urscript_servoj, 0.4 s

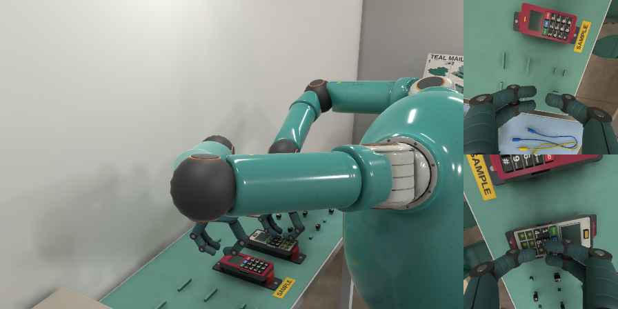R joints 87 33 -86 114 -103 77 -71, 323 -8 846, 0 1 -100, 99 -16 0, 12, tips 0 -15 129, 12 14 130, -12 14 130. L joints 87 81 -82 129 -87 76 -106, 347 249 940, -1 0 -100, -99 -14 1, 12, tips 0 15 130, 12 -14 130, -12 -14 130. Torso joints 481. Base. Camera -147 1015 1555, 48 -79 -39, -86 -51 -2
servoj([1.5185, 0.5844, -1.5068, 1.9943, -1.7897, 1.3525, -1.2360]) # right
rq_move(231) # right
set_thumb([0.000, -0.015, 0.129]) # right
set_index([0.012, 0.014, 0.130]) # right
set_middle([-0.012, 0.014, 0.130]) # right
servoj([1.5271, 1.4190, -1.4276, 2.2567, -1.5258, 1.3317, -1.8416]) # left
rq_move(231) # left
set_thumb([0.000, 0.015, 0.130]) # left
set_index([0.012, -0.014, 0.130]) # left
set_middle([-0.012, -0.014, 0.130]) # left
set_torso([0.481])
set_base([0.000, 0.000, 0.0000])

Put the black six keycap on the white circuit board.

servoj([1.4505, 0.7213, -1.4541, 2.0746, -1.8086, 1.3842, -0.6744]) # right
set_middle([-0.012, 0.013, 0.130]) # right
rq_move(232) # left
set_thumb([0.000, 0.016, 0.130]) # left
